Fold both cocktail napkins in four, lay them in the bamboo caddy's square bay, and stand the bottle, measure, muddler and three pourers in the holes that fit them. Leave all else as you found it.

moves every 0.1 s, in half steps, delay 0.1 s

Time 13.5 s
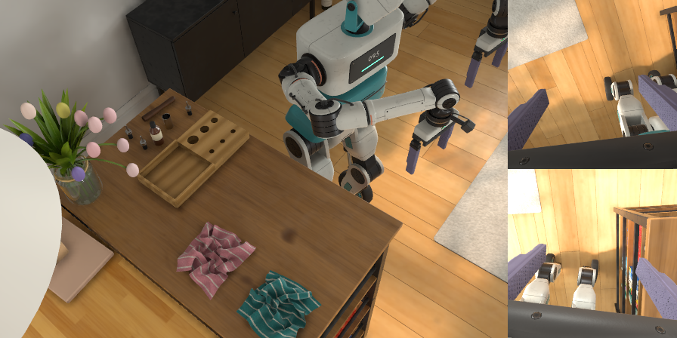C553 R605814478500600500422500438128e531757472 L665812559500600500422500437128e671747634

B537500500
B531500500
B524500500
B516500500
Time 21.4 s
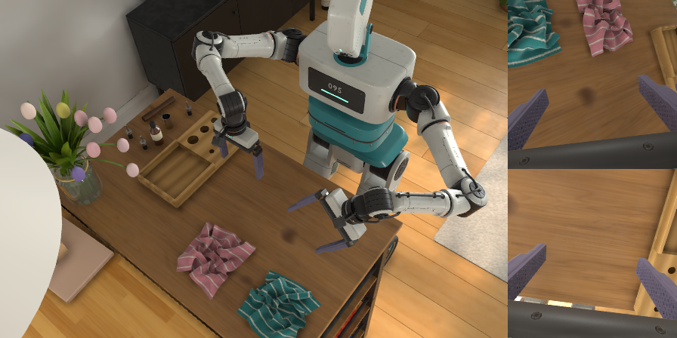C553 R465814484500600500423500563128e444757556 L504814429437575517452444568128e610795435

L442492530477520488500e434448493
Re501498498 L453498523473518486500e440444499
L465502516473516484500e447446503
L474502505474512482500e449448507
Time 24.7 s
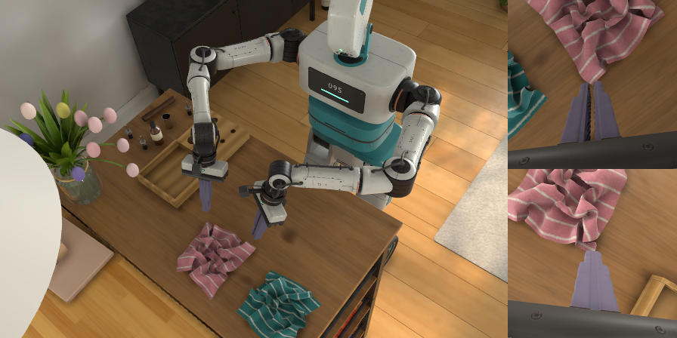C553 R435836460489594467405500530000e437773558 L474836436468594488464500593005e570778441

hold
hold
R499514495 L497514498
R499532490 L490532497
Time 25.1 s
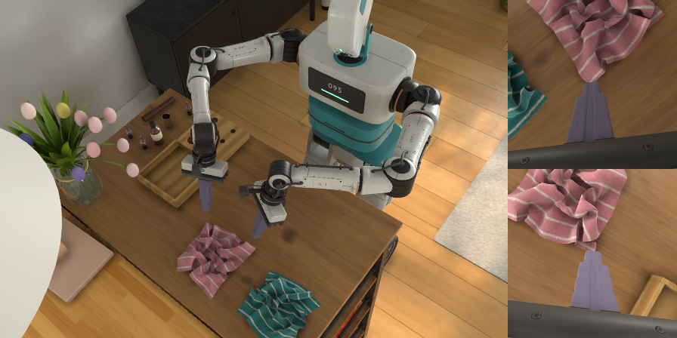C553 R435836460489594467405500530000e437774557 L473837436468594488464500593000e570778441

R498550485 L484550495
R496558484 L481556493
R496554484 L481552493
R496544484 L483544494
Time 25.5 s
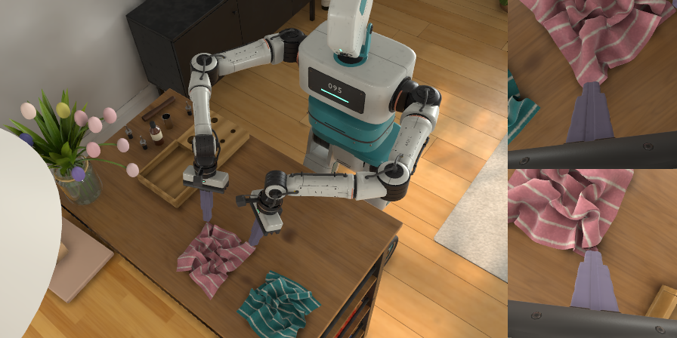C553 R435848457490594468405500530000e438779554 L470848434469594488464500593000e566784443

R495534485e507510485 L484534495
R495524485 L487526494
R498514492 L493516496
hold
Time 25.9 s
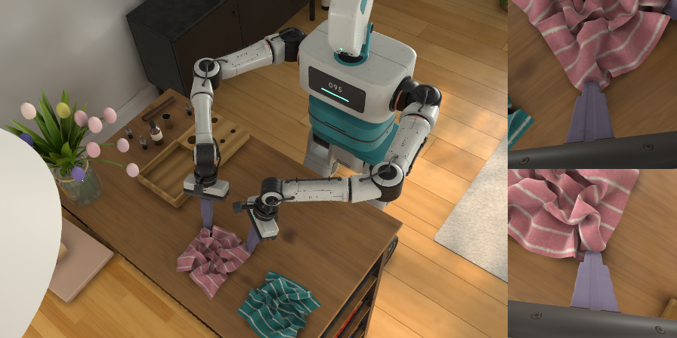C553 R434852454489594467405499530000e439781551 L467851433468594488464500593000e563787444

hold
hold
R506514518 L517516503500498500500
R512512538501502498500 L537514508500496500500
R519510558504504498500 L557512513501496498500e551490477
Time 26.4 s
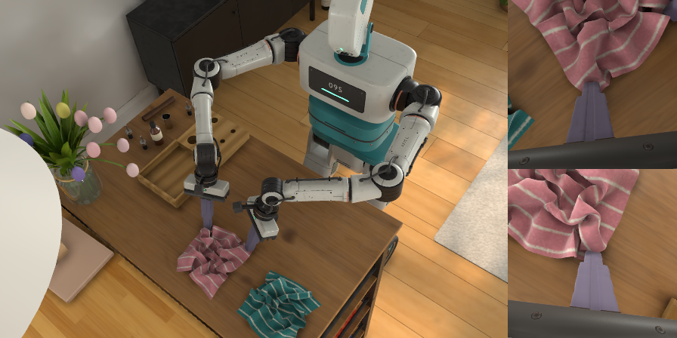C553 R434852455489593466405500530000e438780554 L469851434467593487463500593000e567786442

R523508570505506499500 L565510516502496497500
R528508570504506498500 L567508521502494497500
R532506571504506498500 L565506528502494497500
R540506573504506498500 L563506538502492497500
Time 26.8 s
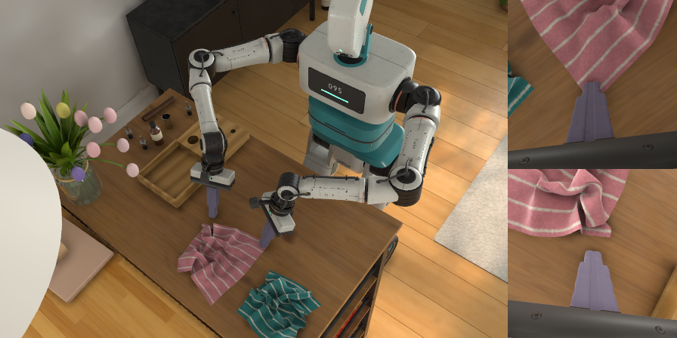C553 R439852468487593466406500534000e433779566 L481851438467593486460500592000e579784437

R548506576505508499500 L561506546502492497500
R552506573505510499500e491488541 L560506552502492497500
R551506570504510498500e493488538 L557506553501490498500
R545506562505508496500 L549506546501492498500
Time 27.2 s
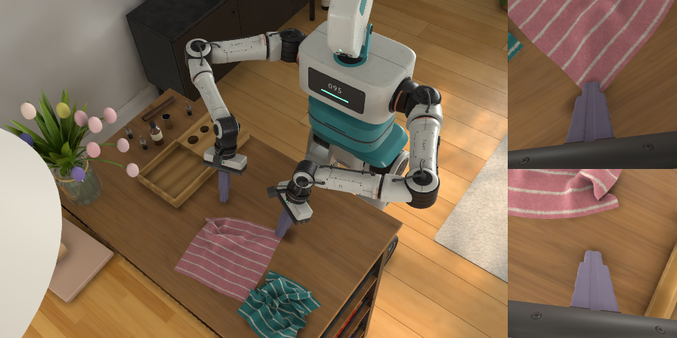C553 R449852483485593467408499540000e431776575 L493851448468594484455500589000e587783436

R536506549 L539506535502494497500
R522506530504502498500 L523506521
hold
hold
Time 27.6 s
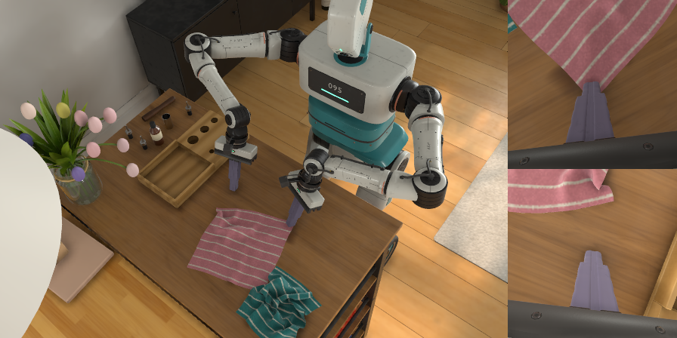C553 R454852490484593468410500543000e431776578 L499851454469594483451500587000e589783435

hold
R498488499
R492470490503498499500
R482460468500490500500
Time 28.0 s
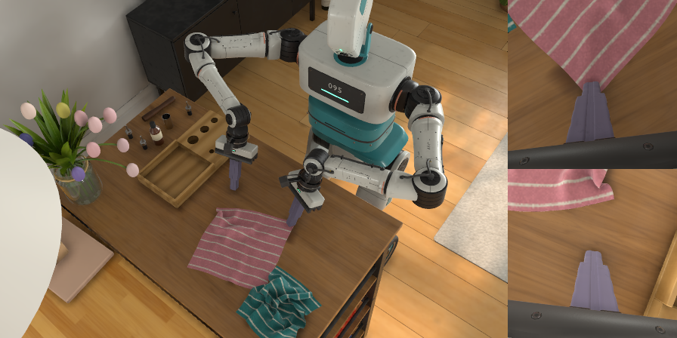C553 R454850490485594469410500543000e431775578 L499851454469594484451499587000e589783435

R472466450497480501500
R465480434493470500500
R464494432492464502500
R469500439493468503500
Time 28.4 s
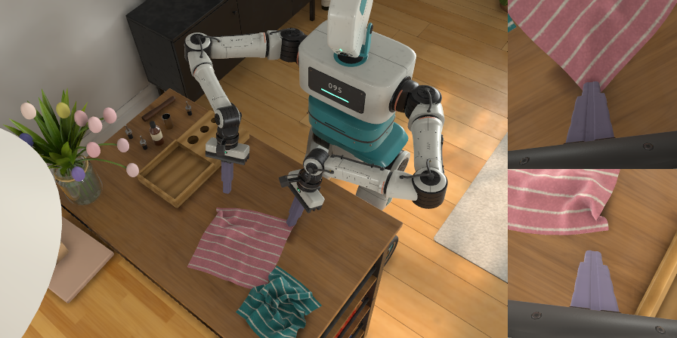C553 R448844479491593464404501526000e432776574 L499851454470594484451499587000e589783435

R478502454493476503500
R488502474495486501500
hold
hold
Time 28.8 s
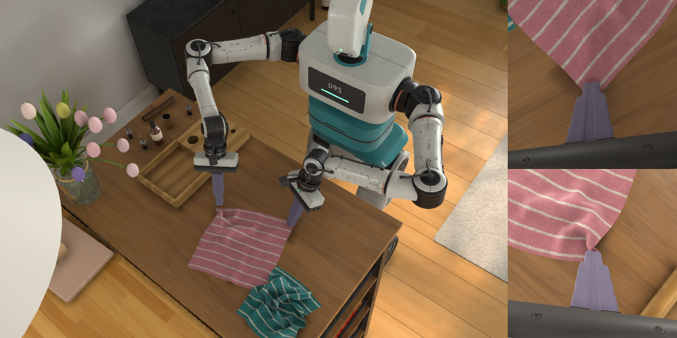C553 R444844471496591460401500511000e432778571 L499851454470594484451499587000e589783435

hold
R500518493
R498536487e503506483
R498540485
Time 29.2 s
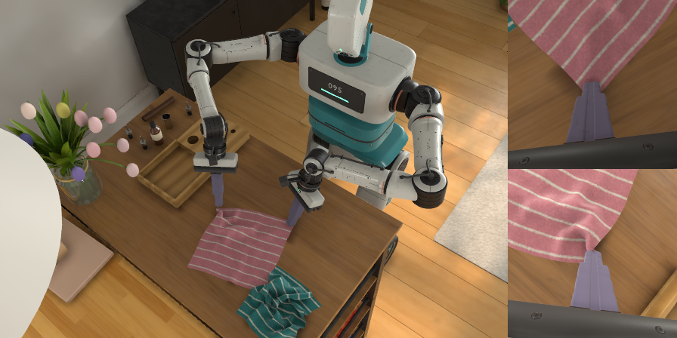C553 R444847470495591459401500511000e432778570 L499851454470594484451499587000e589783435

R498530487
R505520508502506501500
R510510530503512499500
R514510546504516498500
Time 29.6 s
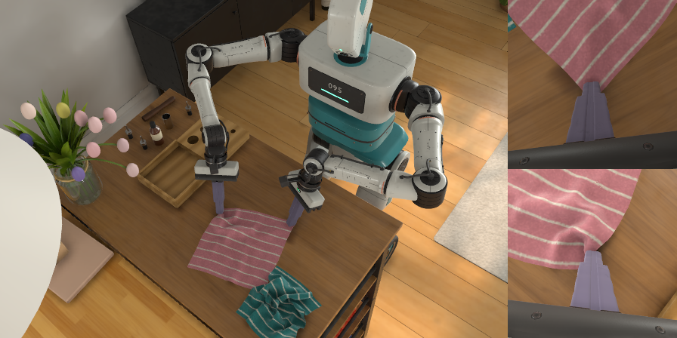C553 R444851469494591459401499514000e432779570 L500851454470594484451499587000e589783435

R517510553505518499500
R521510555505518499500
R522510553505518499500
R525510552505518499500
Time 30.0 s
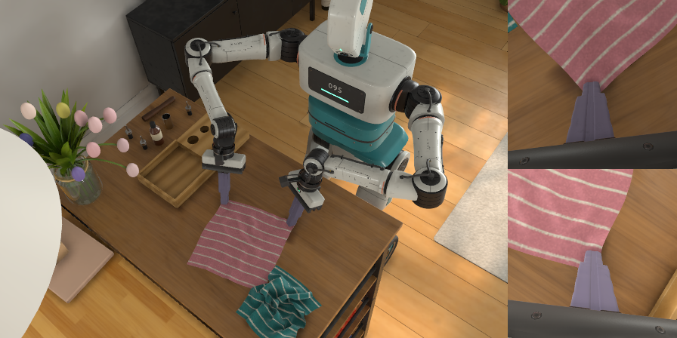C553 R448851479489592462404500527000e431778576 L500851454469594484451499587000e589783435

R527510549505518499500
R528510547507518497500
R524510542507516497500
R516510528
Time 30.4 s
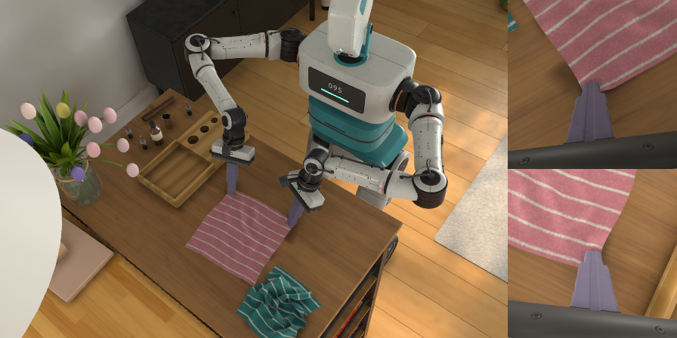C553 R453851488485593465408500539000e431777579 L500851454469594484451499587000e589783435

hold
hold
hold
R502488504 L503484502
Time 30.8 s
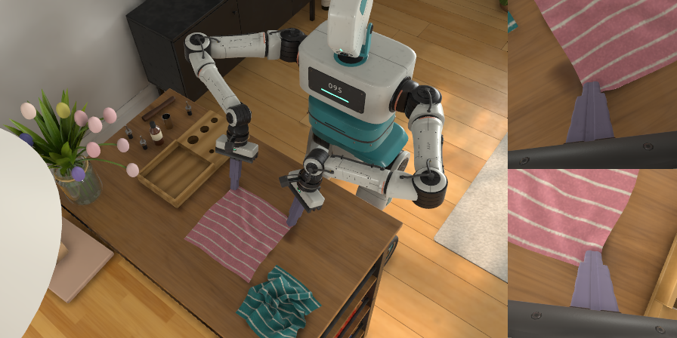C553 R454851490485593466409500541000e431777579 L500851454469594484451499587000e589783435

R501468503503504499510 L502464501499502497510
R496454495501514498507 L495454497499508497507
R493458491501524494508e507472485 L491458492500516496508e495472504
R489470487502530492500 L488470488500520493500
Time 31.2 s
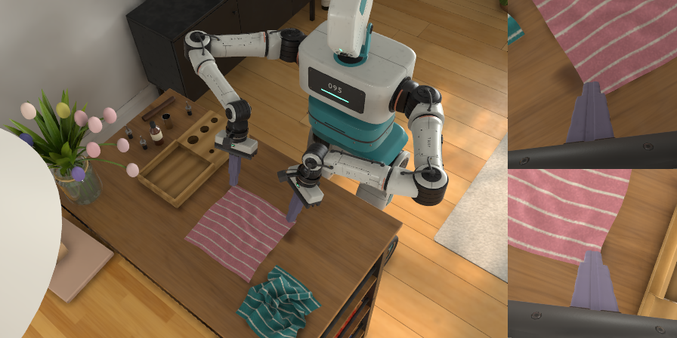C553 R454843490484594469413502550000e432773578 L499843453471595485457501590000e588779436

R489482487502532492510 L486480489500522493510
R490488485502534492500 L485488491500524493500
R489490484502536492505 L486490489500526493505
R490490482501542491500 L485490486498528492500
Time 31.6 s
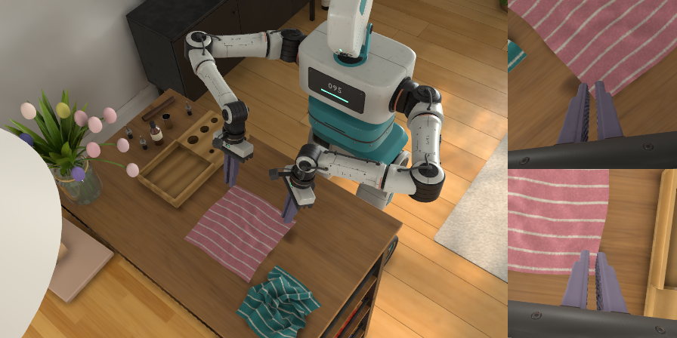C553 R452840486483595475429505570015e433771572 L496840451474596490474503597015e585777437

R488490481502548489505 L483490485498530492505
R487490483503552488500 L482490487498532492500
R487490483502552489504 L483492485499532490504
R488490481502550489500 L483492485499532490500
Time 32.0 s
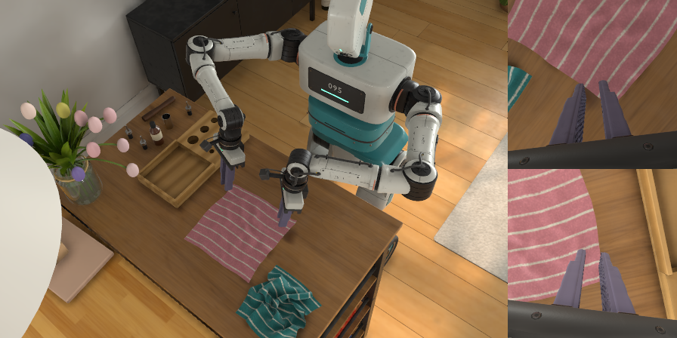C553 R449838483483597484461509592024e435769565 L492838447479598495498505600024e580777438

R488490481502550489505 L482490487499532490505
R488490481502550489500 L483490485498532492500
R490490482502550489505e515492467 L483490485498532492505
R491490480503550488500e516492470 L483490485499532490500
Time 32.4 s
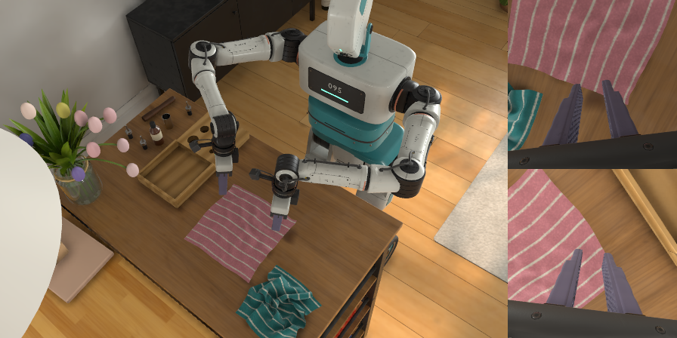C553 R446836479487599491499509600034e438769557 L489835444486599499522504597034e573776440

R489488479503550488505 L483488485499532490505
R489490479502550489500 L481488484496532491500
R489490479502550489504 L481490484496534491504
R489488479502548489500 L483490482499534490500
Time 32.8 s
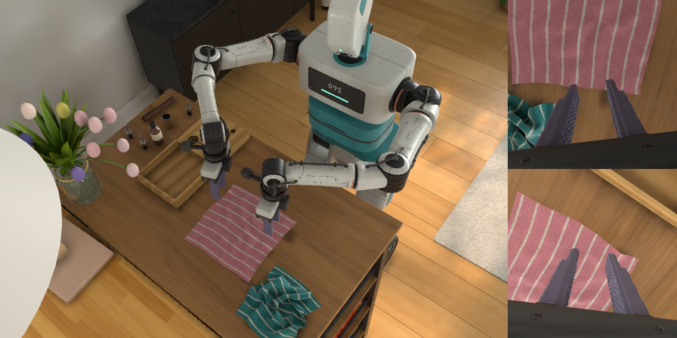C553 R444833474494600497537505593043e442768550 L485833441494600500546503589043e563775445

R489488479501546491503 L483490482498530492503
R492492481501536494500 L485492486497524493500
R494494487501526494500 L490494489499518495500
R495496492499514497500 L494496494499510497500
